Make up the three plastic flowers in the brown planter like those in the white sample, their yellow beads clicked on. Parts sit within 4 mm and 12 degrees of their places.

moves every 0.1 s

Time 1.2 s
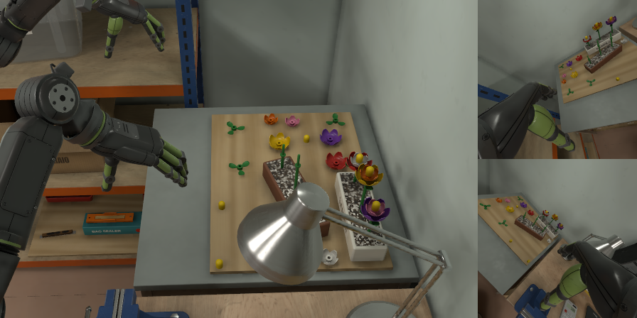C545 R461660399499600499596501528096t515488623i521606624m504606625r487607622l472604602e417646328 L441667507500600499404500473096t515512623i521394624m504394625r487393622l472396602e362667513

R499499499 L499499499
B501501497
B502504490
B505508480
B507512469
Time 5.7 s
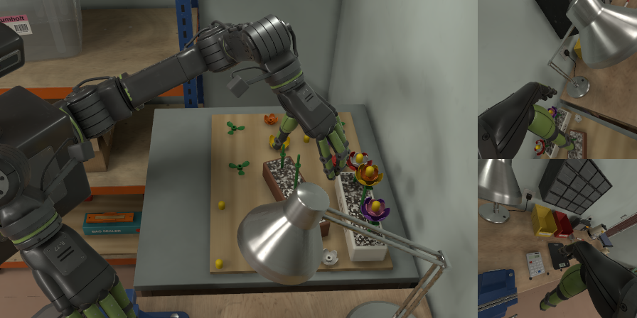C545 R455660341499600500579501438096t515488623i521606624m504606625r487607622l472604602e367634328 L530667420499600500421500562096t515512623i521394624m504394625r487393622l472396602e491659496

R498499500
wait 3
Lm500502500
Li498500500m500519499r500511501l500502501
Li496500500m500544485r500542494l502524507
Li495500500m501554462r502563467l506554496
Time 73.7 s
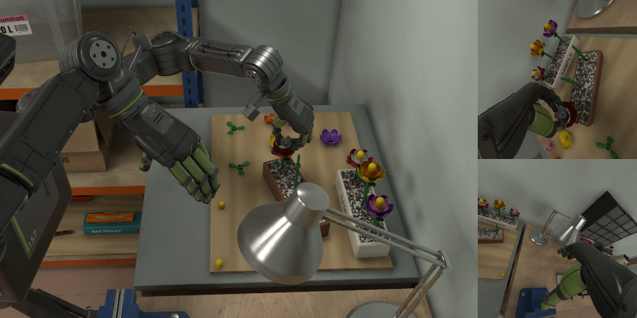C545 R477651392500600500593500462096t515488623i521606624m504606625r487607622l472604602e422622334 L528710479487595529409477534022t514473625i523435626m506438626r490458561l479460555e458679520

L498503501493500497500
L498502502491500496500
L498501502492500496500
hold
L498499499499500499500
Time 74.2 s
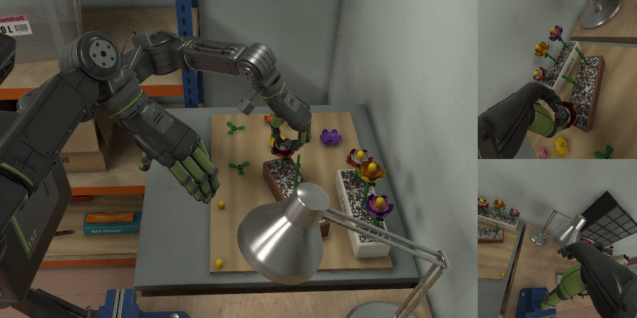C545 R477651393500600500593500462096t515488623i521606624m504606625r487607622l472604602e422622334 L528712479492598517408486536022t515473625i523434626m506438626r490458561l479460555e454682525

hold
hold
L498499500t500497499i500502499
L497498500t500499500i500501500m500501500
Lt500502500i500499500m500499500
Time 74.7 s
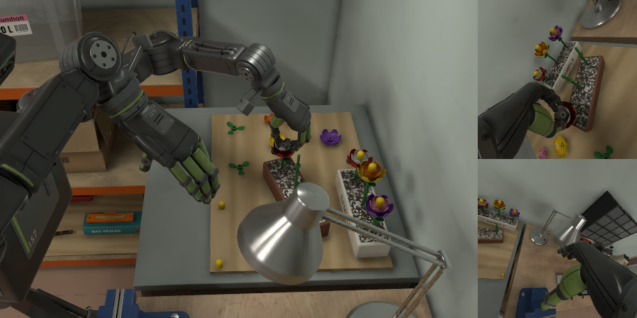C545 R477651392500600500593500462096t515488623i521606624m504606625r487607622l472604602e422622334 L528712479492598517408487536022t515473624i524434626m506438626r490458561l479460555e454682525

Lt500504500i500497500m500496500
L498494500i500496500m500495500
L498489499m500497500
L499485499
L499486498m500497500r500500502l500500501
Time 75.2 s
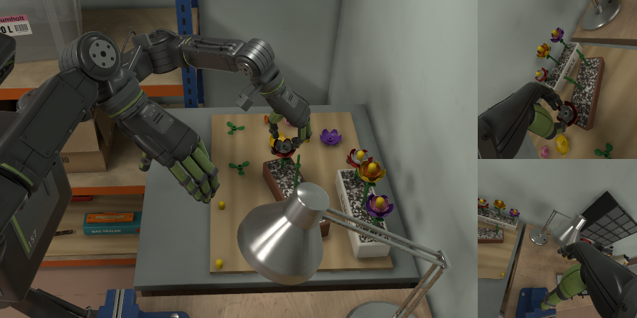C545 R477651393500600500593500462096t515488623i521606624m504606625r487607622l472604602e422622334 L528708480492598517408486536030t515477624i524429626m506433626r490458561l479460555e454681525

L499490499i500501499r500501503l500500502
L499496499t500499500r500502503
Li500501500r500501503l500500502
hold
hold
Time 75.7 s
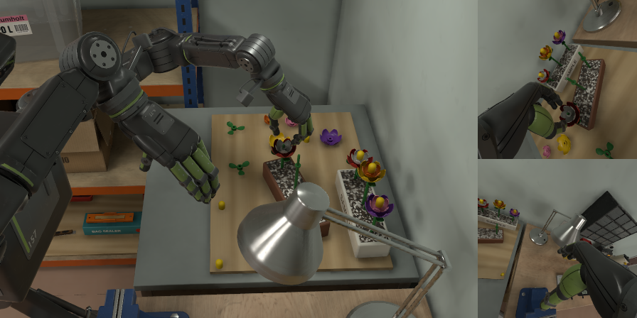C545 R477651392500600500593500462096t515488623i521606624m504606625r487607622l472604602e422622334 L528706479492598517408486536030t515476624i524431626m506430626r490460565l478460558e454680525

Lt500504501i499495501m500504497r500500501l500501501
Lt500515502i497483502m499517486
Lt500527501i495472500m499524469
Lt500530498i494472497m500520461l501500501
Lt501521496i495482496m501507470
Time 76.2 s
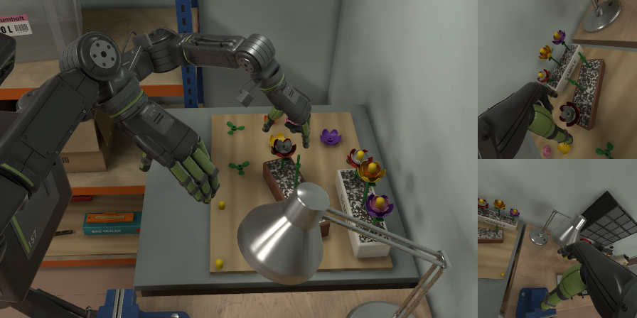C545 R477651392500600500593500462096t515488623i521606624m504606625r487607622l472604602e422622334 L528706479492598517408486536063t515506625i518399625m505456587r490460566l479461559e454680525

Lm501500483
Lm500500491
Li499499500
Lm500501498
hold
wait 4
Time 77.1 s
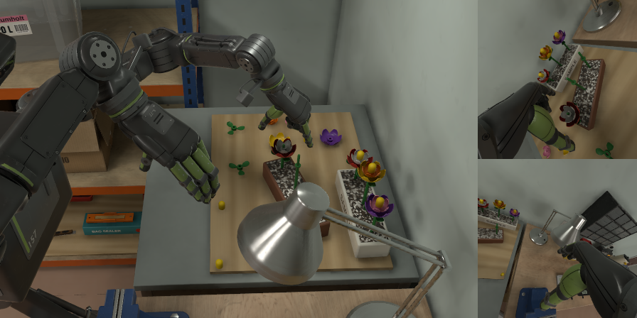C545 R477651392500600500593500462096t515488623i521606624m504606625r487607622l472604602e422622334 L528706479492598517408486536072t515512623i515394624m506456574r490460566l479461559e454680525

L496495503500499500500t500493502i500502501
L493494510500497499500t500488503i500506502m500500497r500500498l500500498
L487497521499492498500t500492501i500504501m500500499r500500501l500501500e484498516
L481503531498488498500t500495500i500509501m500500501r500500501l500500501
L478507537498485498500t500498499i500508500r500500501
